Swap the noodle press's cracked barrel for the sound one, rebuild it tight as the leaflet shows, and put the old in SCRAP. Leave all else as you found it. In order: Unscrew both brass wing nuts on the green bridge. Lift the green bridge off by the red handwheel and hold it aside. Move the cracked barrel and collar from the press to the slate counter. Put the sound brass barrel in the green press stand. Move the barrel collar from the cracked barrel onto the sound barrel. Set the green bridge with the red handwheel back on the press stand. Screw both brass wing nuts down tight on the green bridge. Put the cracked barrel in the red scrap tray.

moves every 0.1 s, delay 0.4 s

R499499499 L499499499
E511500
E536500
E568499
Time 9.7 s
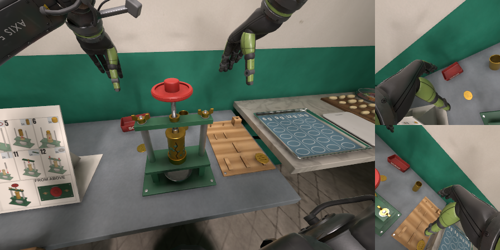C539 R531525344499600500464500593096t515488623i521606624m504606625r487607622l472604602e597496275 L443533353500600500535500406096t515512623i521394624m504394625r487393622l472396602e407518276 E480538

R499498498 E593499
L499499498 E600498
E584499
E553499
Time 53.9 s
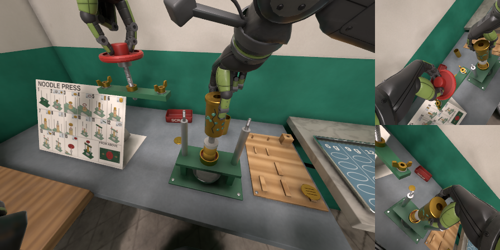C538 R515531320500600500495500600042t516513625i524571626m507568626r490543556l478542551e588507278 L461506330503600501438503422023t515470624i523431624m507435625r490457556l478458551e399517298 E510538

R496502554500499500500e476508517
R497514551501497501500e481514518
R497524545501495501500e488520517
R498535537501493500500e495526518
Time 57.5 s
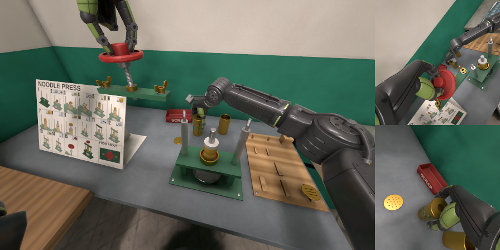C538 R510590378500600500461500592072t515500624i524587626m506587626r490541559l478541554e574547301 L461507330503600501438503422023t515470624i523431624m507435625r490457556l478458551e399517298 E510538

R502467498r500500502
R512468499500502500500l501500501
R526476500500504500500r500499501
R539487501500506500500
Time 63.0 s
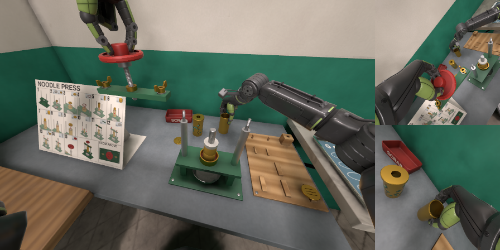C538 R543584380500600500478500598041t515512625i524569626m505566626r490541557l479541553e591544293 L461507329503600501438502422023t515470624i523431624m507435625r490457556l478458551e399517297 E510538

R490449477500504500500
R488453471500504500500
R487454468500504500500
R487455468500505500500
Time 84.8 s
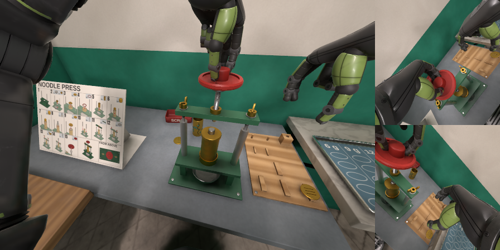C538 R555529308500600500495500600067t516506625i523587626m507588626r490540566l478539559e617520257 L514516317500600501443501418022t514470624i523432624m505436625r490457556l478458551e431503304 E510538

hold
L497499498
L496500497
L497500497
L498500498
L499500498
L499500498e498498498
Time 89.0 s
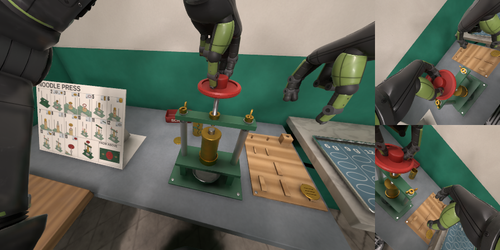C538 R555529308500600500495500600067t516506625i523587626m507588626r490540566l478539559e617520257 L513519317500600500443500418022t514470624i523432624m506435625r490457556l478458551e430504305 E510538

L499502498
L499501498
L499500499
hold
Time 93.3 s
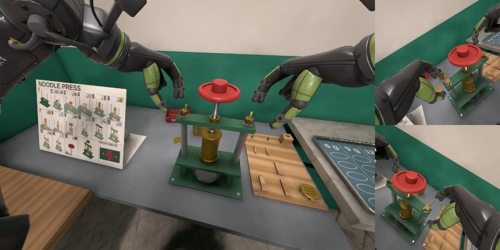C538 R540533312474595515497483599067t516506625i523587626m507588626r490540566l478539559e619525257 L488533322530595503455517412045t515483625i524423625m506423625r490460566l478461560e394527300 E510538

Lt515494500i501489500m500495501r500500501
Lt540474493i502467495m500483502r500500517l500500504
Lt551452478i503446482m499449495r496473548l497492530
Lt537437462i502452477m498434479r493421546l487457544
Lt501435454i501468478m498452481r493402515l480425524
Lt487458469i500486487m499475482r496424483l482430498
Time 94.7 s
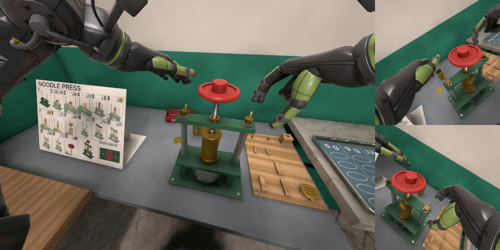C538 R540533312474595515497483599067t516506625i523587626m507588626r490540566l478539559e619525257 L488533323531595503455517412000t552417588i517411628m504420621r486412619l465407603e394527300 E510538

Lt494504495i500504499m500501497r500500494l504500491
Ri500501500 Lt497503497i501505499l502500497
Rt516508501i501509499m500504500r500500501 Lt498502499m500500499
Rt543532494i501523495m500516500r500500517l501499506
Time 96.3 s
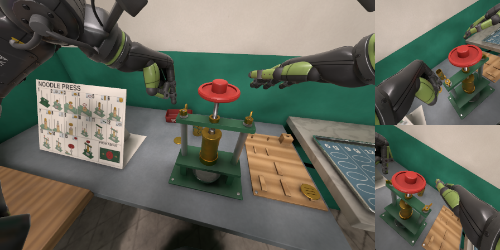C538 R540533312474595515497483599000t551584587i517590628m503578621r486588620l464594603e619525257 L488533323531595503455517412000t521456580i518453624m506456574r490460566l478462560e394527300 E510538

Rt492493496i500502501m500499494r500500492
Rt495498497i500498499m500500495r500500497l501500496
Rt497499498
Rt498499498
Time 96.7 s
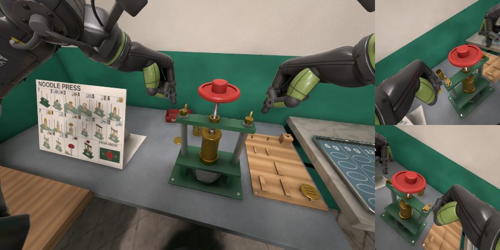C538 R540533312474595515497483599000t525546584i517551625m506543579r490540568l477538563e619525257 L488533323531595503455517412000t521456580i518453624m506456574r490460566l478462560e394527300 E510538

Ri500499500
Ri500498500
Ri500499500 L500500500
R494500502i500501500 L501505504
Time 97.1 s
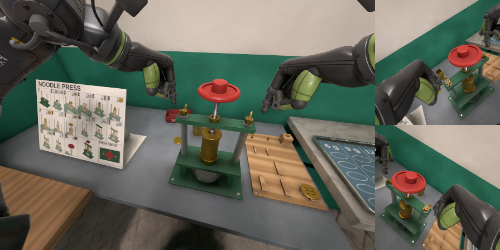C538 R540533312474595515497483599000t521545581i517548624m506544575r490540566l478538560e619525257 L488533323531595503455517412000t521456580i518453624m506456574r490460566l478462560e394527300 E510538

R488502505 L503510508
R481503508 L502514507500501500500
R477504509i500502501 L501515502
R481506507i500502501 L500510499
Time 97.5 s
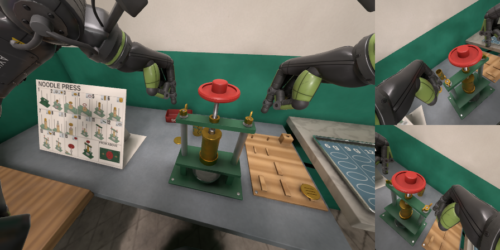C538 R539533312474595515497483599000t521544580i517547624m506544575r490540566l478538560e619525258 L489534323531595503455517412000t521456580i518453624m506456574r490460566l478462560e394528300 E510538

R489510504
R496512501
R501511499 L502499499
R508506503 L506499504
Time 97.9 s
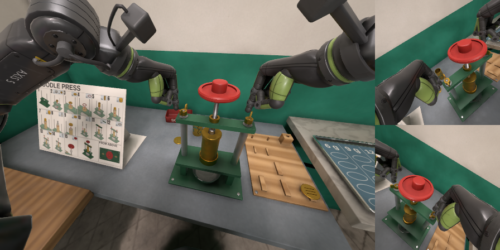C538 R531536316474595515497484599000t521544580i518547624m506544575r490540566l478538560e614523265 L489540325531595502454517413000t521456580i518453624m506456574r490460566l478462560e394531301 E510538

R514502507 L512499508
R518500505 L517500505
R519500499 L519500498e513491507
R516499491 L517499490
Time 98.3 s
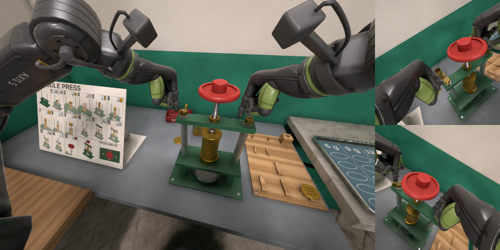C538 R531540317474595515497483599000t521544580i518547624m506544575r490540566l478538560e615525265 L490540326531595502454517413000t521456580i518453624m506456574r490460566l478462560e394531302 E510538

R512499485i499500500 L514498484
R505499482 L507499481
R497499481 L499499480
R488499485i500497499 L490499484
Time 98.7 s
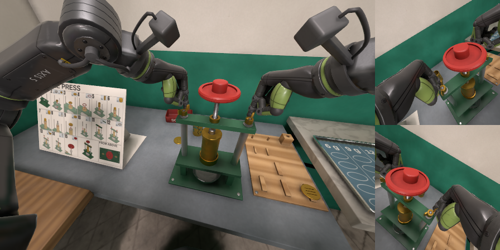C538 R539541316473595515497483599000t521544580i518549625m506544575r490540566l478538560e619529260 L498540325531595502454516412000t521456580i517453624m506456574r490460566l478462560e400528304 E510538

R481499490500500500500e492488507 L484499490
R478499498i501495499 L480499498
R476499505 L479499506
R483499513500500500500 L482500513
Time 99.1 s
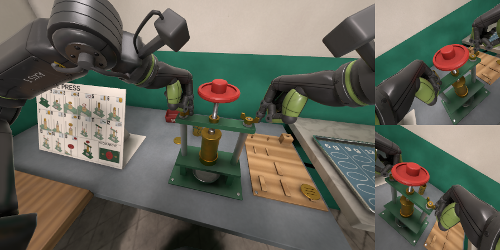C538 R537541310474595516498483599000t521544580i517550625m506544575r490540566l478538560e619528258 L497540318531595502455517413000t521456580i517451625m506456574r490460566l478462560e399526304 E510538

R491499517 L488500518i499500500
R502500518i500501500 L498500519
R511500516i499502501 L507500517
R518500510i499502501 L516500511i499497501
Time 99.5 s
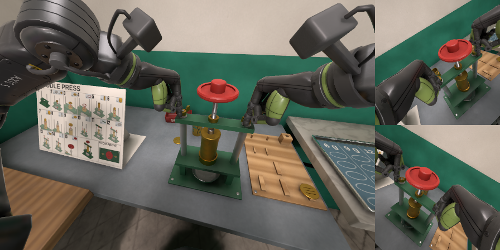C538 R530541313474595516498483599000t521544580i518544623m506544575r490540566l478538560e615524264 L490540322531595502454517413000t521456580i518454624m506456574r490460566l478462560e394530301 E510538

R521500504i499503501 L520500504i499495501
R521500496i499504501 L520500495
R518500489i499506502 L518499488i499495501
R510500483 L512499483
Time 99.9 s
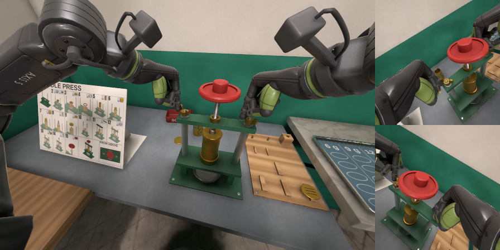C538 R534541319473595516498483599000t521543580i518544623m506544575r490540566l478538560e616526264 L494540327531595502454517413000t521456580i518455624m506456574r490460566l478462560e396530303 E510538

R502499481i499503501 L505499480i499495501e501492498
R491499482 L495499481
R484499487 L487499485
R479499494i500497499 L481499493
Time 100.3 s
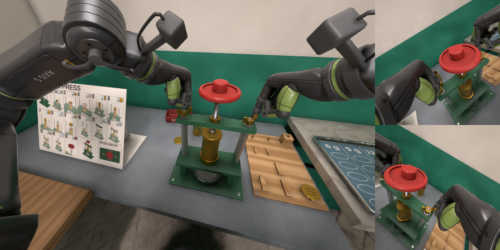C538 R540541315473595516498483599000t521544580i516553626m506544575r490540566l478538560e620529258 L499540323531595502454517413000t521456580i517452625m506456574r490460566l478462560e401528305 E510538

R475499501i500496499e487487514 L479499501
R472499508i500496499 L479500509i499499500
R478499515i500499500 L480500516
R493499518 L491500520
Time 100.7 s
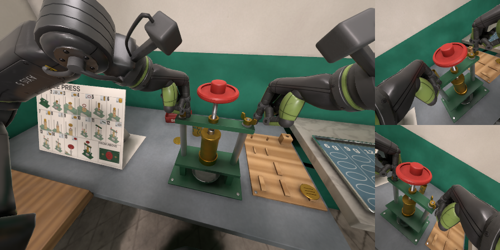C538 R536541310474595516499483599000t521544580i516553626m506544575r490540566l478538560e618527259 L495541318530595502454517413000t521456580i517450625m506456574r490460566l478462560e396528303 E510538

R507500518i500501500 L504500519
R516501514i499503501 L514500514i499496501
R520501508 L518500508
R521500500i499505502 L520500500i499495501
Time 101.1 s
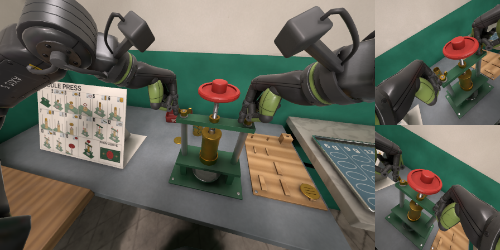C538 R529541315474595516497483599000t521544580i518544623m506544575r490540566l478538560e615524265 L490541324531595502454517413000t521456580i517454624m506456574r490460566l478462560e394531301 E510538

R519500493 L519499492
R514500487i499502501 L515499486
R507499483 L510499481i498494501e505490500
R497498482 L501499480i498494501
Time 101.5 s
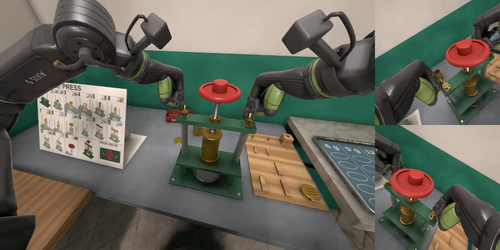C538 R536541318473595516498483599000t521544580i517547624m506544575r490540566l478538560e618528262 L495541327531595502454516413000t521456580i518454624m506456574r490460566l478462560e399530304 E510538

R489499483i500498499 L492499482i499496500
R482499489 L484499489i499498500
R478499496 L480499496
R478499504 L479500504
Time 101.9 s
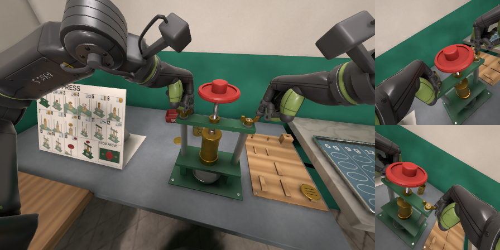C538 R538542312473595516498483598000t521544580i517551625m506544575r490540566l478538560e620529257 L498541320531595502454517413000t521456580i517449625m506456574r490460566l478462560e400527305 E510538

R481499511i500501501 L480500512i499498500
R489499516i499502501 L487500517
R499499518 L495500520
R509500516i499505502 L506500518
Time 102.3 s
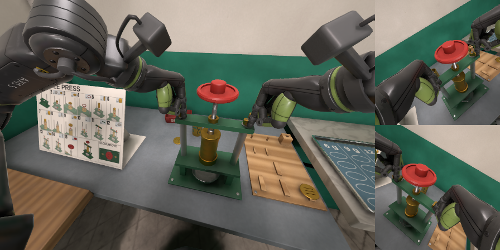C538 R532542311473595516498483599000t521544580i518545623m506544575r490540566l478538560e616525262 L492541319531595502454517413000t521456580i517451625m506456574r490460566l478462560e394529302 E510538

R516500513e508506492 L514500513
R521500505i499505502 L519500505
R522500497i499505501 L521499497i498493501
R517500490 L518499489i498493502
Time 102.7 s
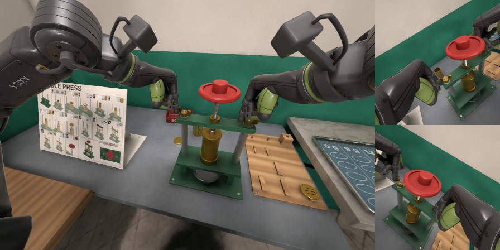C538 R531542317474595516498483599000t521544580i518545623m506544575r490540566l478538560e615526266 L491541326531595502454517413000t521456580i517454624m506456574r490460566l478462560e394532302 E510538

R511499485 L514499484i498492502
R502499482i499503501 L506499481
R494499482i499502501 L497499481
R486499485 L488499485
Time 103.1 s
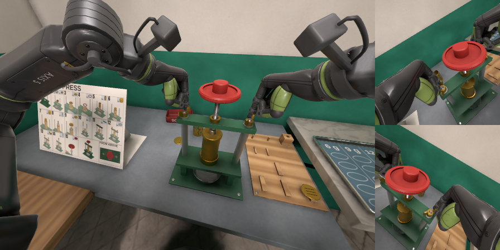C538 R538542317473595516498483599000t521544580i517549625m506544575r490540566l478538560e620529259 L498541326531595502454516412000t521456580i517451625m506456574r490460566l478462560e400529305 E510538

R480499491i500499500 L482499491e483502488
R477499500 L479499500i500499500
R474499507i500499500 L478500507i500500499
R482499515i500501500 L479500516i499501499
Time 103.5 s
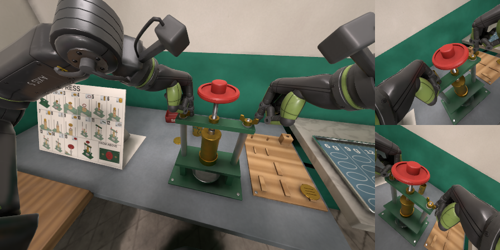C538 R537542311473595516498483599000t521544580i516553626m506544575r490540566l478538560e619528258 L497541319531595502454517413000t521456580i516446626m506456574r490460566l478462560e399528304 E510538

R491500519 L488500521
R504500518i499502501 L501500520i499495501
R513500515i499502501 L511500516
R519500508e509506489 L517499508
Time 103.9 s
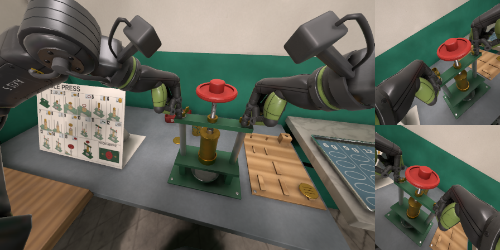C538 R529542314474595516498483598000t521544580i518545623m506544575r490540566l478538560e615524265 L490541322531595502454517413000t521456580i517453624m506456574r490460566l478462560e393531301 E510538

R520500502i499503501 L519499501i498493501
R514499499i499504501 L513499498i498492502
R506499498i499503501 Li498492502
Li498492502
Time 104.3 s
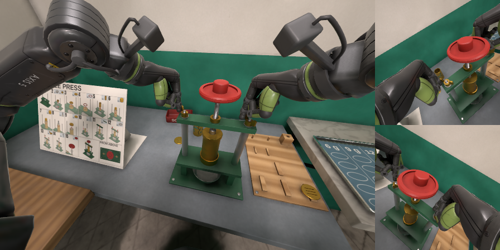C538 R534542318474595516498483599000t521544580i517546624m506544575r490540566l478538560e617527264 L494541327531595502454516413000t521456580i517453624m506456574r490460566l478462560e396531303 E510538

Ri499503501
Ri500501500
Li500501500
hold
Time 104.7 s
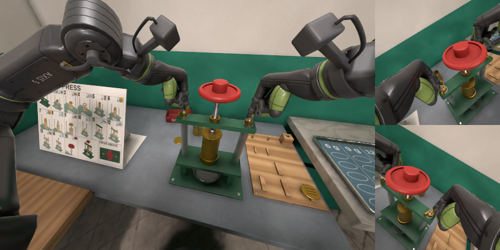C538 R537542318474595516498483599000t521544580i517549625m506544575r490540566l478538560e618528261 L496541327531595502454517413000t521456580i517450625m506456574r490460566l478462560e399530305 E510538

R500499498 L500499498i500503499
Ri500499500
Ri500498500 Li500502499
Li500503499
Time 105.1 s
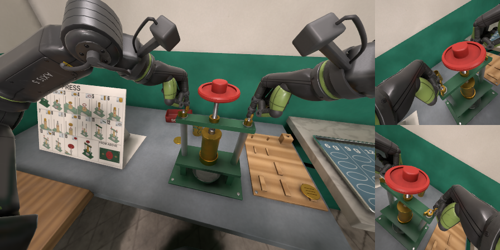C538 R537542318473595516498483599000t521544580i517551625m506544575r490540566l478538560e618528261 L496541327531595502454517413000t521456580i516447626m506456574r490460566l478462560e399530304 E510538

hold
R503499496i500497499 L503499496i501505498
R507499492 L508499491i501506498
R509499490 L510499489
L508498492i501507498
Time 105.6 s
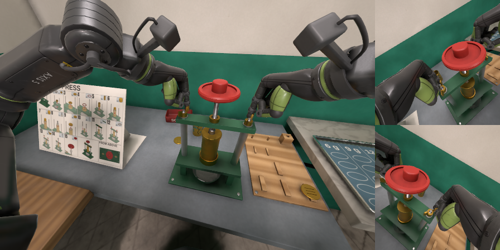C538 R537542318473595516498483599000t521544580i517551625m506544575r490540566l478538560e618528261 L496541327531595502455517413000t521456580i516447626m506456574r490460566l478462560e399530304 E510538

L504498495i501508498
hold
R501499497i501494498
R501499496 L501499496i502509497
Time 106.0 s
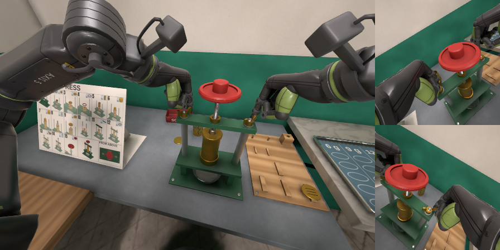C538 R539542316473595516498483599000t521544580i516553626m506544575r490540566l478538560e620529258 L499541324531595502455517412000t521456580i516447626m506456574r490460566l478462560e401528305 E510538

R501499494i501493498 L502499494i502510497
R501499493i501492497 L503499493i502511496
hold
Ri501491497 Li501512496
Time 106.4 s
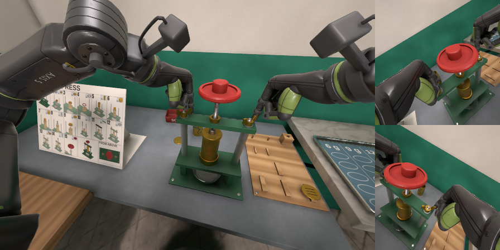C538 R539542315473595516498483599000t521544580i516553626m506544575r490540566l478538560e620529257 L499541324531595502455517412000t521456580i516447626m506456574r490460566l478462560e401528305 E510538

Ri502491497 Li501511496
Li502511496
Ri500502501 L497500499i502511496
Ri499505502
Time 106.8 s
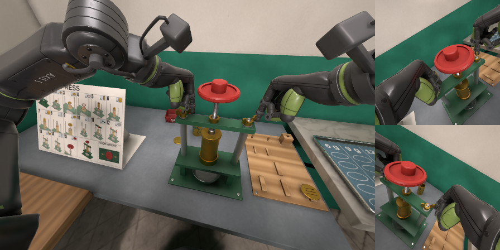C538 R540542314473595516498483599000t521544580i518546624m506544575r490540566l478538560e620529257 L500541323531595502454517413000t521456580i517451625m506456574r490460566l478462560e401528306 E510538

R497498499
R496498500i499504501
Ri499505502
R497499500i499504501 Li501507497
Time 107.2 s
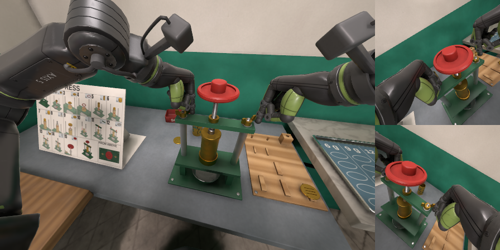C538 R540542314473595516498483599000t521544580i518544623m506544575r490540566l478538560e620529257 L500541323531595502454517413000t521456580i517453624m506456574r490460566l478462560e401528306 E510538

Li501506497
Li501505498
R496499496 L497500504i501504498
R494499490i499505502 L495500507i500502499
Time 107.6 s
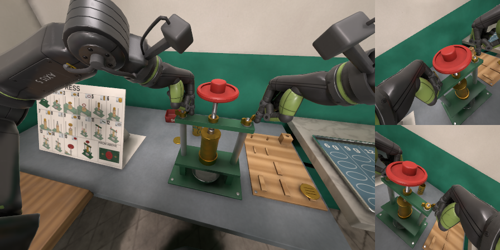C538 R539542315473595516498483599000t521544580i518545623m506544575r490540566l478538560e620529258 L499541323530595502454517413000t521456580i518458622m506456574r490460566l478462560e401528306 E510538

R495499491 L495500507
Ri500502501 Li499500500
R498499500i500501500
Li499499500
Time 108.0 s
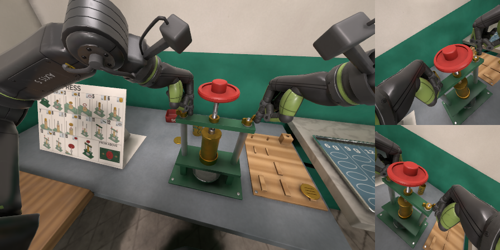C538 R538542312473595516498483598000t521543580i518546624m506544575r490540566l478538560e620528258 L499541324531595502454517413000t521458581i519459622m506456574r490460566l478462560e401528306 E510538

Li499498501
Ri500499500 Li499498501
R495500499i500498500 Li499497501
R489500496i500499500
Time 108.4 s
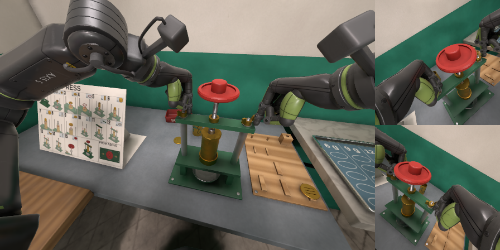C538 R538542311473595516498483599000t521544580i517548624m506544575r490540566l478538560e620528258 L499541325531595502454517413000t521457581i518459622m506456574r490460566l478462560e401529306 E510538

R488499496 Li498494502
R492499498i500502501 Li498491503
Ri500501500 Li497490504
Li497490503
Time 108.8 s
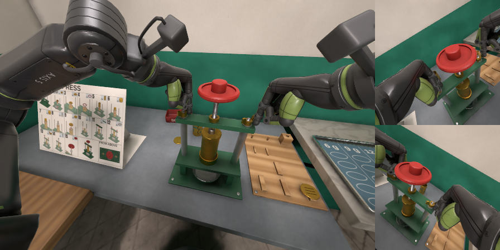C538 R536542311473595516498483599000t521544580i517547624m506544575r490540566l478538560e619527259 L499541325530595502454517413000t521456581i518459622m506456574r490460566l478462560e400529306 E510538

hold
Ri500502501
Ri500502501 Li498494502
R501499500
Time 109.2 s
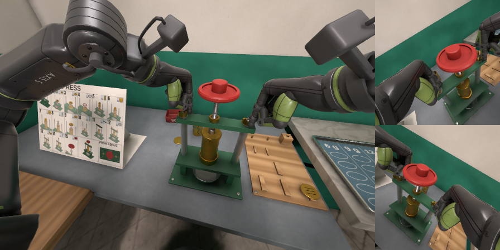C538 R534542310473595516498483598000t521544580i518546624m506544575r490540566l478538560e618526260 L498541325531595502454517413000t521456580i517453624m506456574r490460566l478462560e401529306 E510538

Ri499501500
Li498495501
Li499496501
Li499497501
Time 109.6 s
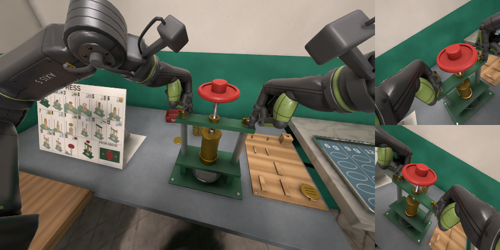C538 R534542310473595516498483599000t521544580i518547624m506544575r490540566l478538560e618526260 L498541325531595502454517413000t521456580i517452625m506456574r490460566l478462560e401529306 E510538

R498500500i500502501
R492500502
R487499504 Li499497501
R490499503
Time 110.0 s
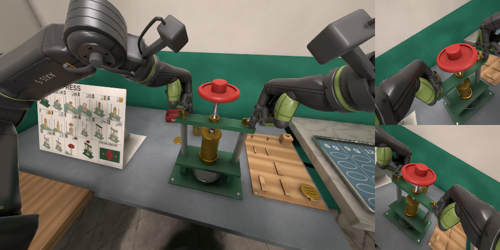C538 R535542310473595516498483599000t521544580i518545624m506544575r490540566l478538560e619526259 L498541325531595502454517413000t521456580i517451625m506456574r490460566l478462560e401529306 E510538

Ri499503501 Li499498500
hold
Ri499505502 Li499499500
R498500502i499506502 Li498494502
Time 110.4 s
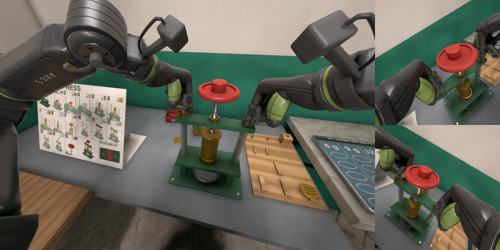C538 R531542311474595516498483599000t521544580i518544623m506544575r490540566l478538560e616525263 L498541325531595502454517413000t521456580i517450625m506456574r490460566l478462560e400529306 E510538

R495499507 Li499499501
R493499512 Li499501500
R493499510i499507502 Li500504499
Ri498511504 Li500501500
